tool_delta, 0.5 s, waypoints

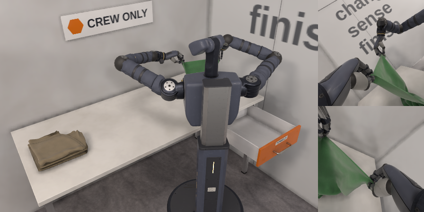R 369 754 1848, -2 100 8, -21 -8 97, 0, tips 16 48 121, 20 60 126, 3 58 125, -12 52 122, -28 54 109. L 128 756 1847, 63 75 20, -71 66 -23, 0, tips 17 -49 121, 20 -58 125, 3 -54 125, -13 -50 122, -28 -53 109. Base. Camera 1877, -2 51 86, 100 4 0

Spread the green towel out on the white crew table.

R499501482500500500500t506532479i500474488m502488494r500500500l500500500 L500488486500500500500t504469480i500526488m502510494r500500500l500500500 B500500500
